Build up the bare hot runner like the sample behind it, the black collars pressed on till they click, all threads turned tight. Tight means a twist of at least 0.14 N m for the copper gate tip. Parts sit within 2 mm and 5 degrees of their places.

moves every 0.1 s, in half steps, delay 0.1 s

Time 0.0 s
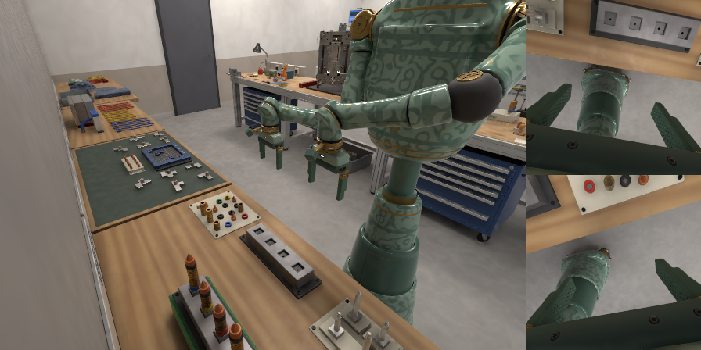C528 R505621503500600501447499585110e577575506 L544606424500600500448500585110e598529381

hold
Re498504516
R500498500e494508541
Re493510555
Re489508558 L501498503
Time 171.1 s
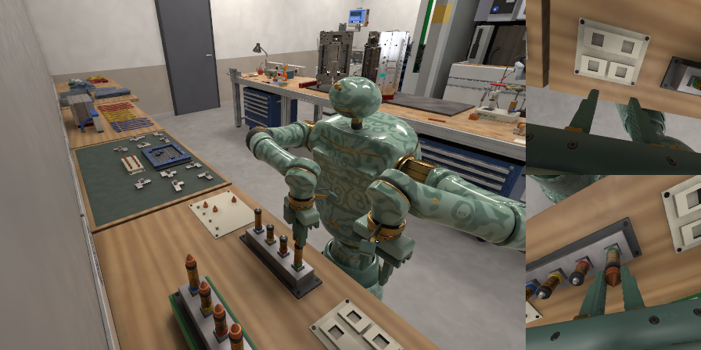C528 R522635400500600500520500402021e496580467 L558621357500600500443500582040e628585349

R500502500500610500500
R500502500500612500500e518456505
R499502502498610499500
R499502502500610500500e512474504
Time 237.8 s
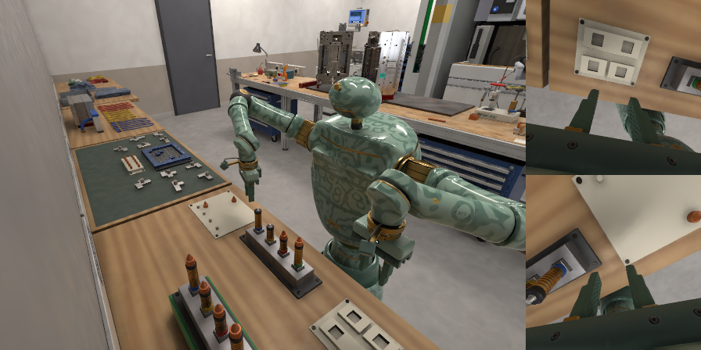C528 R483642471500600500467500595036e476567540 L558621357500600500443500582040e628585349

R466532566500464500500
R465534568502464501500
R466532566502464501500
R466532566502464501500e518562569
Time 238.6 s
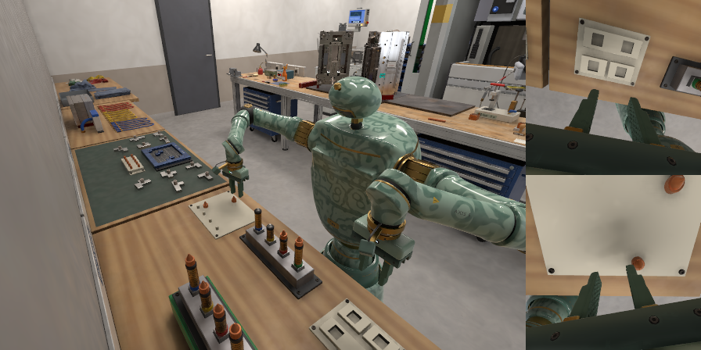C528 R468657500500600500423500564036e482590570 L558621357500600500443500582040e628585349

R481518538500480500500
R491508520500490500500
R498502506
hold
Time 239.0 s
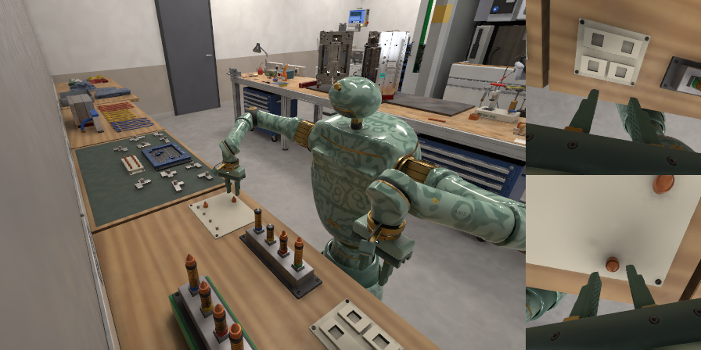C528 R464661509500600500414500550036e487595576 L558621357500600500443500582040e628585349

hold
hold
hold
R503516499
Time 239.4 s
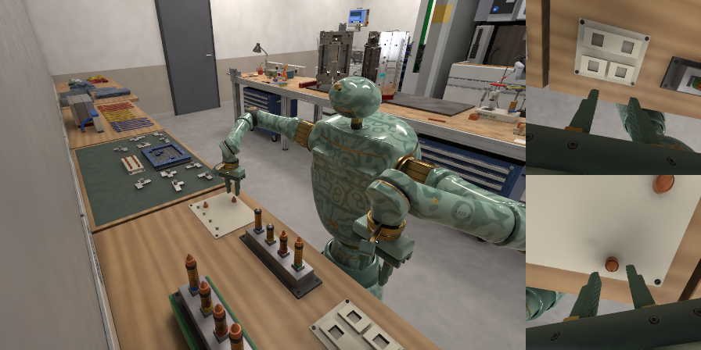C528 R464661509500600500414500550036e487594576 L558621357500600500443500582040e628585349

R504532498
R501538498
R500536500
R502524501
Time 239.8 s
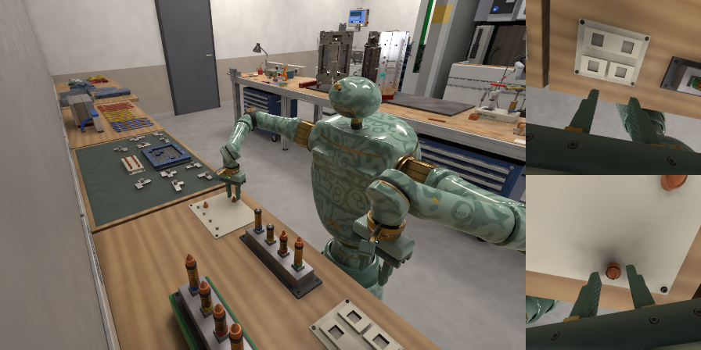C528 R464668508500600500414500550036e486595575 L558621357500600500443500582040e628585349

R500510500
hold
hold
R502500501500500500464
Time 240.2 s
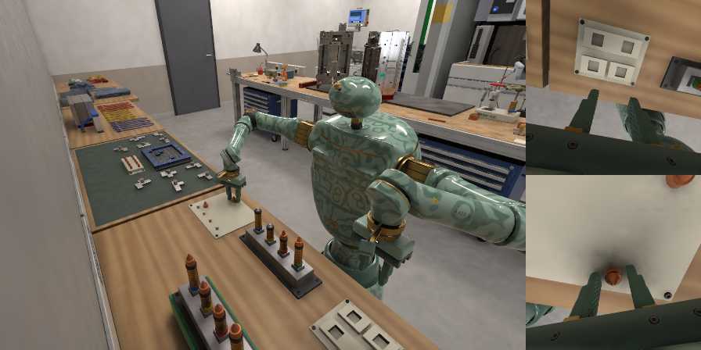C528 R464670508500600500414500550036e486596574 L558621357500600500443500582040e628585349

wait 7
R500500500
hold
hold
R505492489500492500500
R513484475500484500500
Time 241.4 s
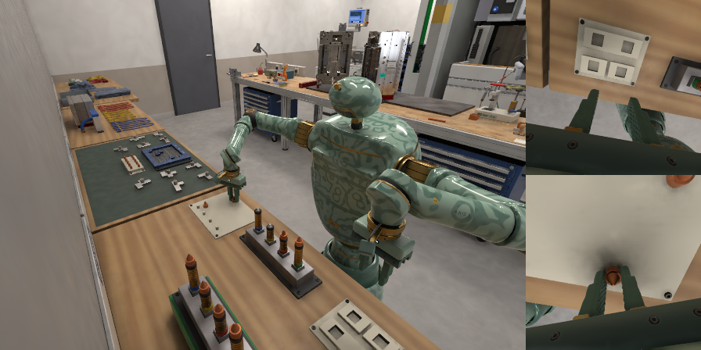C528 R465670508500600500414500550021e486596574 L558621357500600500443500582040e628585349

R520472460500474500500
R527464451500466500500
R529462445500464500500
R529462445500464500500
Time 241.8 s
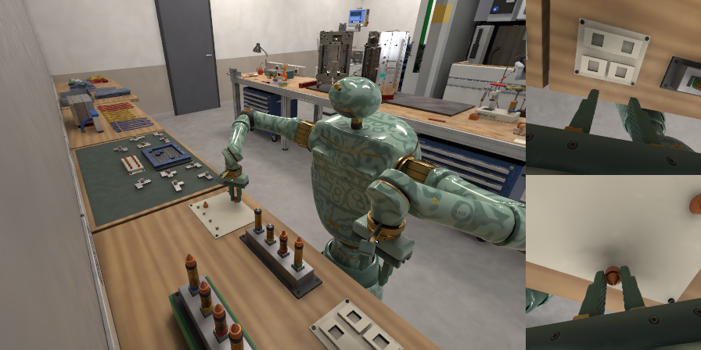C528 R468665500500600500406500534021e482593569 L558621357500600500443500582040e628585349

R529462445500464500500
R529460445500462500500
R529460445498464499500
R529462445498464499500
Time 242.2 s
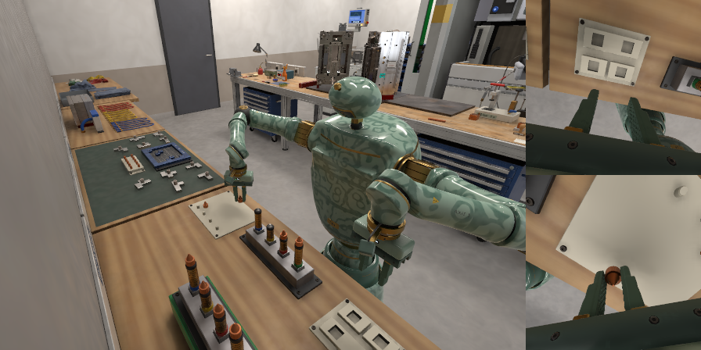C528 R474657488500600501400500507021e476587558 L558621357500600500443500582040e628585349

R529462445500464500500
R529462444500464500500
R529462445500464500500
R529460445498462499500
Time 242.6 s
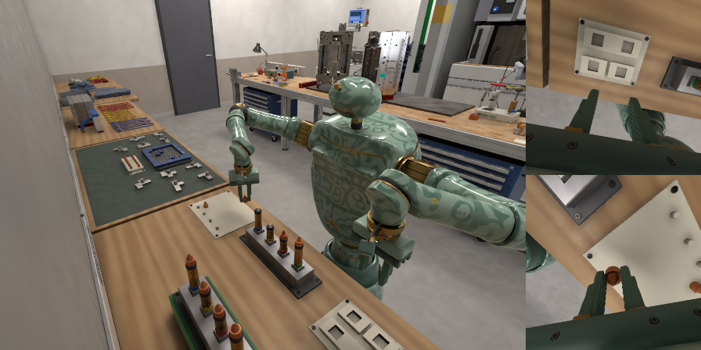C528 R480648476500600501402500480021e473582546 L558621357500600500443500582040e628585349

R531458441498462499500
R532458437500464500500
R534458434500464500500
R534460434500464500500
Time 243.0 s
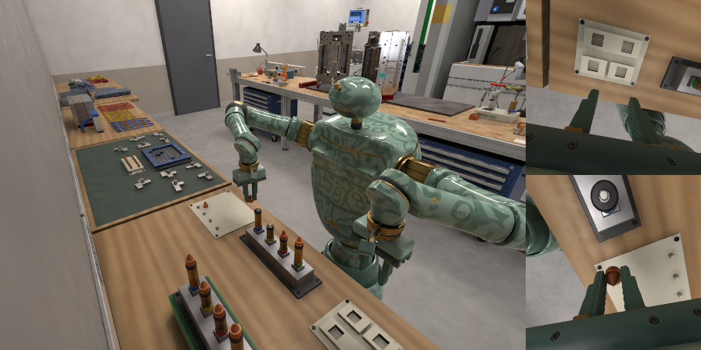C528 R486640463500600500412500453021e471576532 L558621357500600500443500582040e628585349

R532466440497464501500
R528476449497464501500
R521486459500462500500
R517494465500464500500
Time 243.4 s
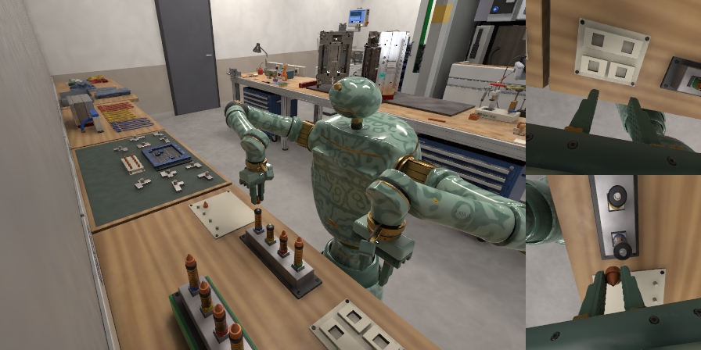C528 R493633449500600500428500431021e472572518 L558621357500600500443500582040e628585349

R518502464500464500500
R521508459500464500500
R528516449498464499500
R530520443497464501500
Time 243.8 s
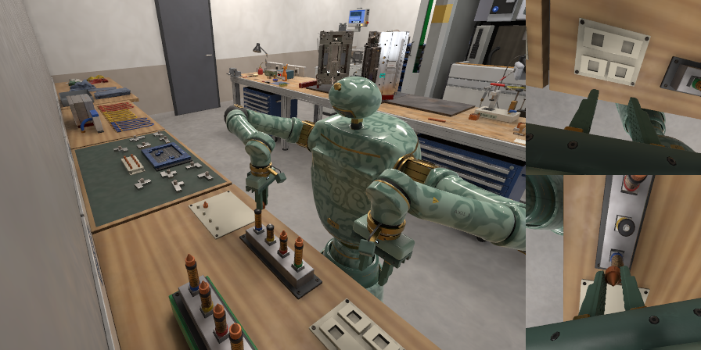C528 R496633441500600501450501414021e473575508 L558621357500600500443500582040e628585349

R526518448499472502500
R521516459500480500500
R513508477498490499500
R505502493
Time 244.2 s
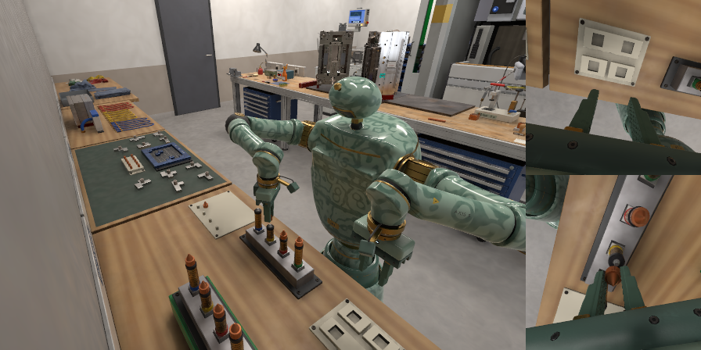C528 R502637430500600501469501405021e475579496 L558621357500600500443500582040e628585349

hold
hold
R499506502
R499512502
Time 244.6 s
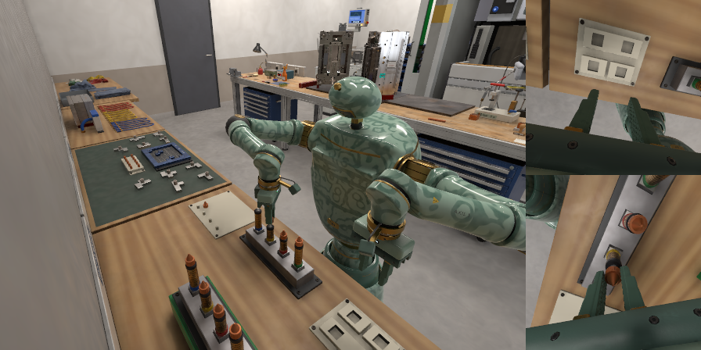C528 R502637429500600500470500405021e475580496 L558621357500600500443500582040e628585349

R499514502
R500512500
R502508501
R502506501500506500500
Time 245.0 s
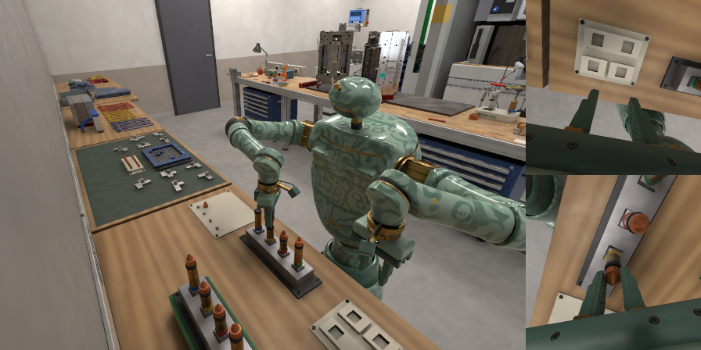C528 R502640429501600500470500405021e475582496 L558621357500600500443500582040e628585349

R502504501500542500500
R501504503500582500500
R501506503500602500500
R502506501500606500500
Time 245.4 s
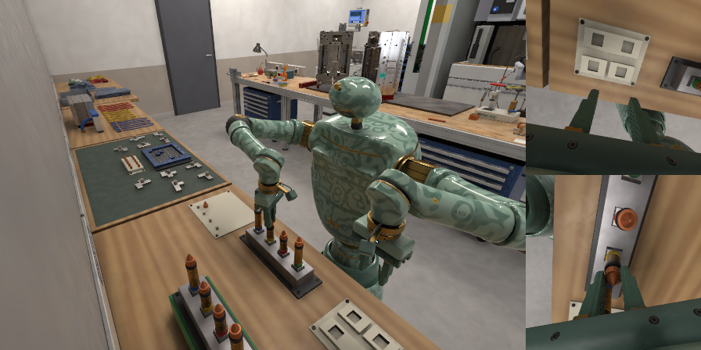C528 R502641429500600500443500418021e476579496 L558621357500600500443500582040e628585349

R500506500500606500500
R499506502500606500500
R501506503500606500500
R501506503500606500500
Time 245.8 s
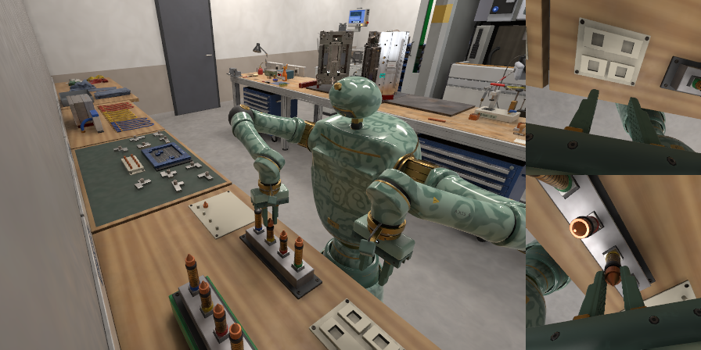C528 R502641429500600500402500481021e479570496 L558621357500600500443500582040e628585349

R499506502500606500500
R499506502500606500500
R499506502500606500500
R499506502500606500500e523472492
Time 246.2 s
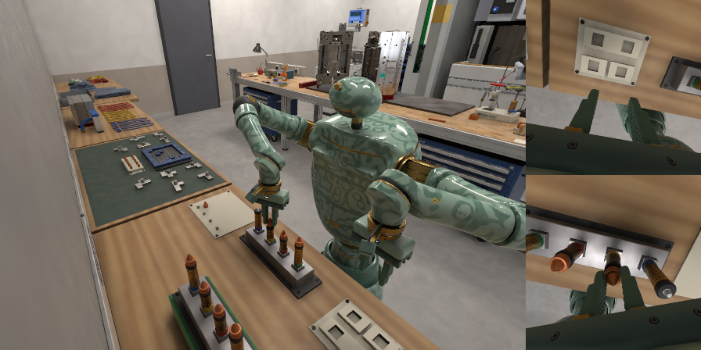C528 R502640429500600500417500556021e484561494 L558621357500600500443500582040e628585349

R499506502500606500500e512488494
R499506502500606500500e504496498
R499506502498606499500e507494497
R499506502500598500510
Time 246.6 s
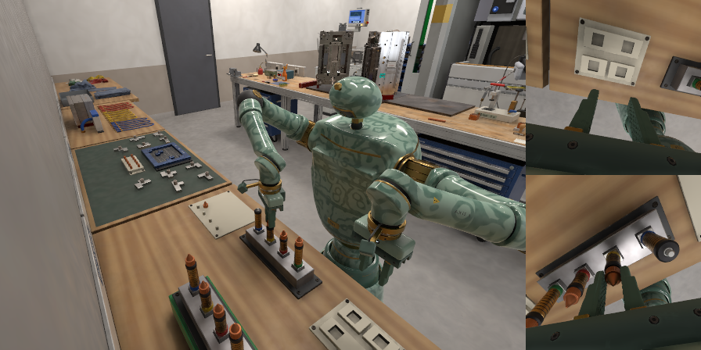C528 R502641429499600500481500598021e488557493 L558621357500600500443500582040e628585349

R499506502500562500508
R500502500500524500500
hold
hold
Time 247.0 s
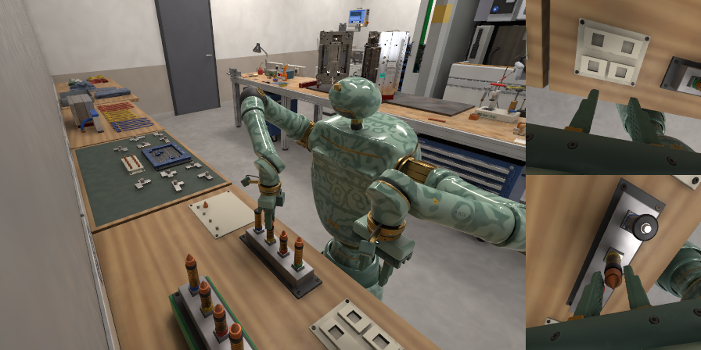C528 R502641429500600501527499596029e490554492 L558622357500600500443500582040e628585349

hold
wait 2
R502498501500454500500
R502498501500408500500
R500500500498390499500
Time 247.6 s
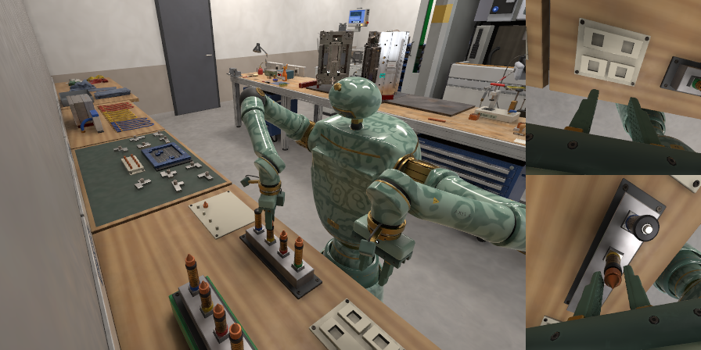C528 R502641429500600501515499599029e489555493 L558621357500600500443500582040e628585349

R500500500500388500500
R502500501500390500500
R502498501500390500500
R500498500500390500500
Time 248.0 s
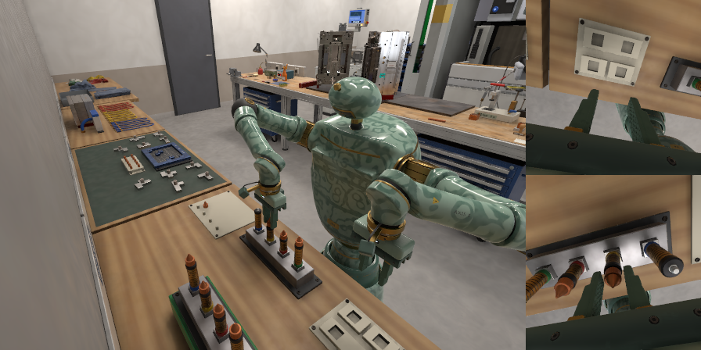C528 R502641429500600500437500578029e481565495 L558621357500600500443500582040e628585349

R500500500500390500500
R500500500500390500500
R502500501499388502500
R502498501499390502500
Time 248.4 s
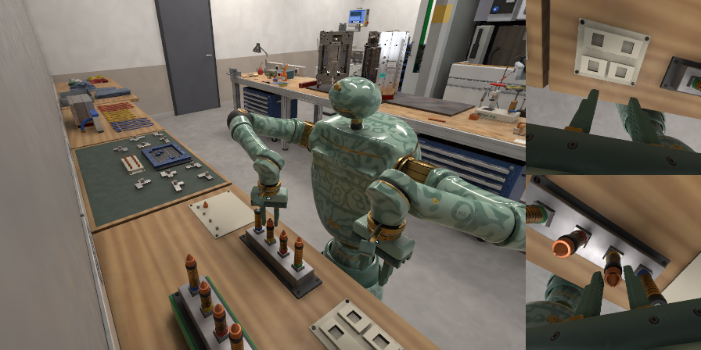C528 R502641429501600500400501507029e477575496 L558621357500600500443500582040e628585349

R502498501502390501500
R500500500502390501500
R500500500499390502500
R502498501499390502500
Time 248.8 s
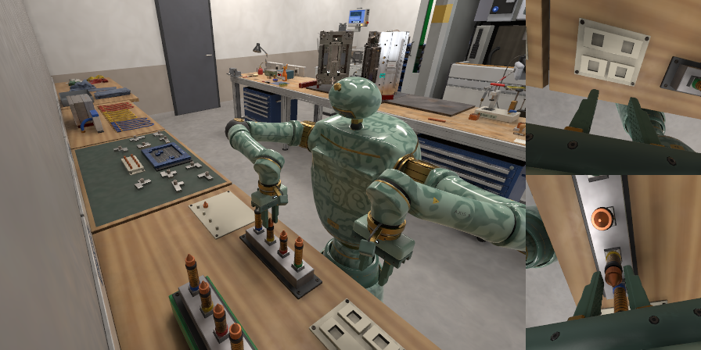C528 R502641429500600500428500431029e474584495 L558621357500600500443500582040e628585349

R502498501500390500500
R502500501500390500500
R500500500499388502500
R500500500499388502500
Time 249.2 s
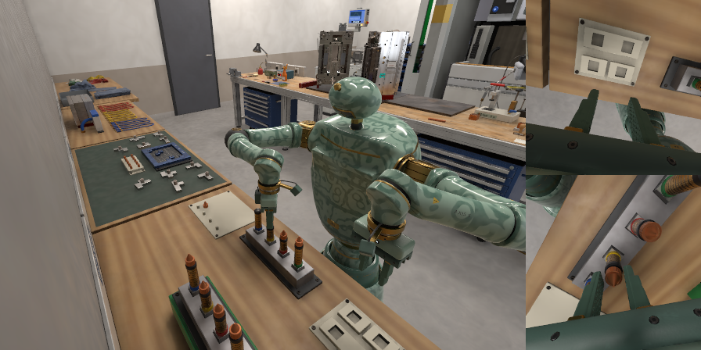C528 R502641429500600500501500400029e473593495 L558621357500600500443500582040e628585349

R502498501500390500500e504546491
R502498501500390500500
R502500501499390502500
R502500501499390502500
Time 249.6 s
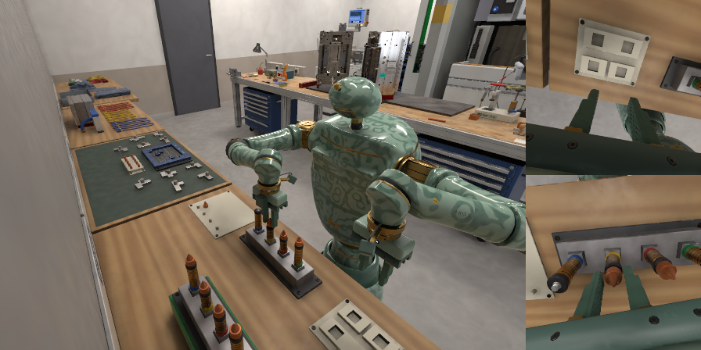C528 R502641429501600500575499434029e474603493 L558621357500600500443500582040e628585349

R502500501501390503500e503516495
R499500502501390503500e501500498
R499498502500398500500
R500498500500436500500e501506498
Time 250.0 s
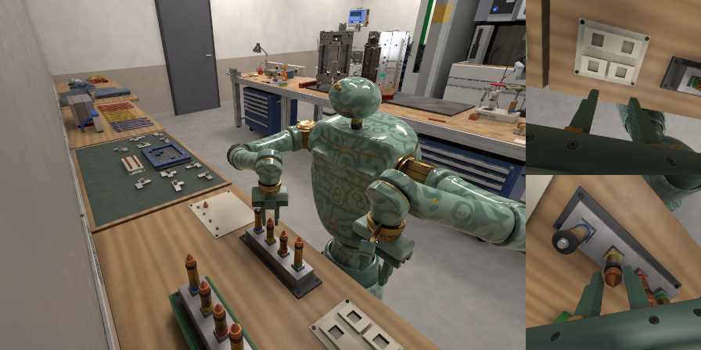C528 R502641429500600500599500511029e475607492 L558621357500600500443500582040e628585349

R502500501500476500500
hold
R502498501500502500471
hold
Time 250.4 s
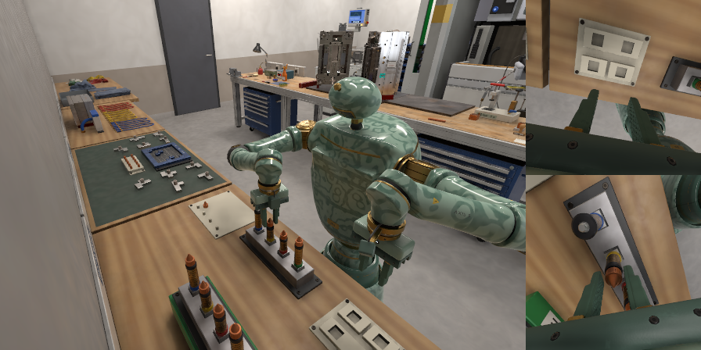C528 R502641429500600500592500539029e475608492 L558622357500600500443500582040e628585349

R502498501500500500500
hold
R502500501500508500500
R502500501500546500500
